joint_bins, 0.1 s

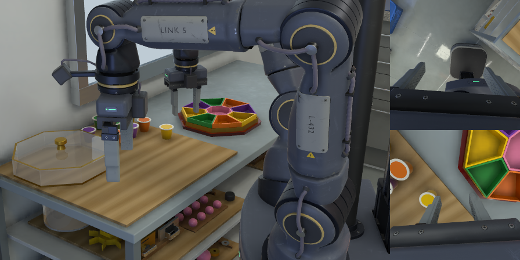R joints 14 18 -36 98 -4 53 19, 339 -509 81, 0 0 -100, -89 -45 0, 52. L joints -23 6 -6 96 -19 84 20, 386 199 265, 0 0 -100, 0 -100 0, 110. Torso joints 508. Base. Camera 202 1103 705, 6 -92 -39, -100 -7 2

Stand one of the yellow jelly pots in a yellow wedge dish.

123 132 131 126 128 129 133 120 128 128 128 128 128 128 128 255 128 128 128 128
